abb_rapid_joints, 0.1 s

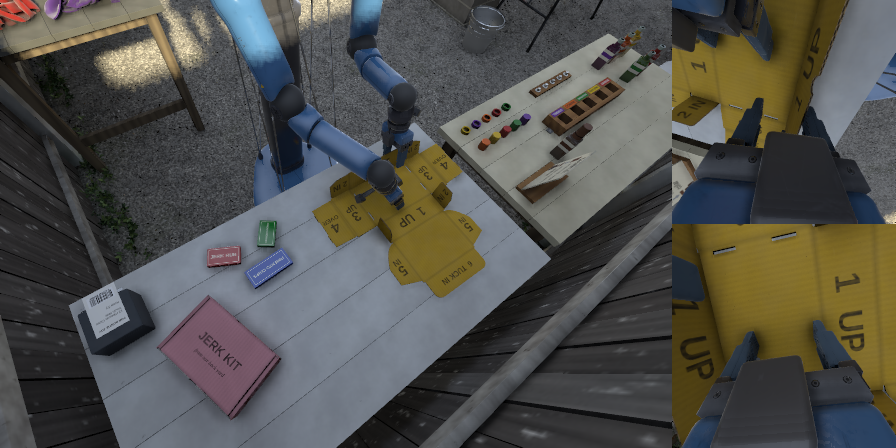R joints -20 22 65 25 -78 -72, 535 49 20, 1 45 -90, 100 -1 0, 79. L joints -17 -3 111 -3 -97 -74, 440 116 76, 20 0 -98, -98 1 -20, 57. Torso joints 710. Base. Camera 827 -465 893, -32 31 -90, 57 82 8
T_ROB_R: MoveAbsJ [-20.0,22.0,65.1,25.2,-78.2,-72.4], vmax, fine, tool0;
T_ROB_R: g_MoveTo 79.4;
T_ROB_L: MoveAbsJ [-17.2,-2.6,110.6,-3.4,-97.3,-74.2], vmax, fine, tool0;
T_ROB_L: g_MoveTo 56.8;
Set_torso [709.7];
Set_base [0.0,0.0,0.0];

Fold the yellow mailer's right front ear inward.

T_ROB_R: MoveAbsJ [-20.4,22.2,61.7,25.2,-75.5,-73.6], vmax, fine, tool0;
T_ROB_R: g_MoveTo 80.4;
T_ROB_L: MoveAbsJ [-17.0,-2.2,110.2,-3.5,-96.6,-74.0], vmax, fine, tool0;
T_ROB_L: g_MoveTo 56.2;
Set_torso [708.4];
Set_base [-0.1,0.0,0.0];
